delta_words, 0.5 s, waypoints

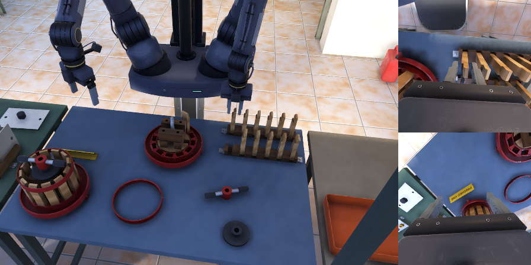R -385 684 869, 0 100 1, 80 1 -60, 100. L 140 822 951, -1 100 0, 99 1 -16, 30. Base. Camera 931, 0 70 71, 100 0 0

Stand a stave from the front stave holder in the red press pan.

R down 1 cw 1 L down 21 away 1 tipaway 0 close 30 B500500500
